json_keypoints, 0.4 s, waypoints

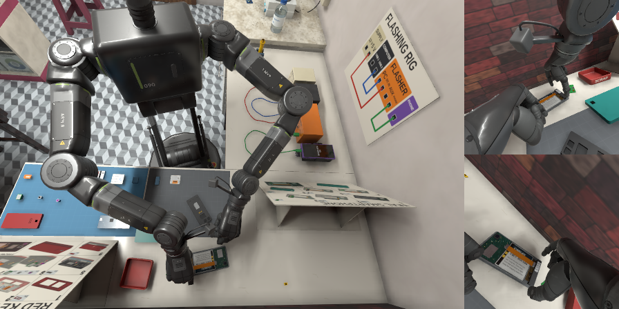R 648 -67 35, -1 0 -100, 99 -12 -1, 48, tips 15 4 124, 15 90 126, 6 44 75, -10 40 66, -21 39 60. L 583 38 53, 12 -48 -87, -90 31 -30, 0, tips 21 -45 80, 18 -48 125, 6 -43 74, -10 -41 67, -22 -38 60. Base. Camera 632 16 825, -38 21 -90, 31 95 9
{"right": {"points": [649.2, -66.4, 155.0, 614.1, -62.7, 35.4, 681.8, -70.6, 34.6], "thumb": [15.4, 3.8, 124.1], "index": [15.0, 90.2, 125.6], "middle": [6.3, 43.8, 74.6], "ring": [-9.9, 40.2, 66.2], "little": [-21.5, 39.0, 59.8]}, "left": {"points": [567.9, 94.6, 157.2, 573.7, 40.7, 49.7, 591.7, 34.5, 55.7], "thumb": [21.3, -44.5, 80.4], "index": [17.5, -47.9, 124.6], "middle": [6.3, -43.3, 74.1], "ring": [-10.4, -40.5, 66.7], "little": [-22.2, -38.2, 59.9]}, "base": [0.0, 0.0, 0.000]}

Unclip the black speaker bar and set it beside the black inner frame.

{"right": {"points": [648.4, -70.4, 139.9, 613.3, -66.5, 20.2, 681.2, -74.4, 19.5], "thumb": [15.4, 3.6, 124.0], "index": [14.7, 90.3, 125.5], "middle": [6.3, 43.8, 74.9], "ring": [-10.0, 39.5, 66.1], "little": [-20.7, 39.1, 59.3]}, "left": {"points": [601.3, 64.0, 146.5, 607.1, 10.1, 39.0, 625.2, 3.9, 44.9], "thumb": [22.0, -44.9, 81.0], "index": [17.5, -47.7, 124.7], "middle": [6.3, -43.3, 74.0], "ring": [-10.4, -40.3, 67.2], "little": [-22.1, -38.2, 59.8]}, "base": [0.0, 0.1, 0.000]}
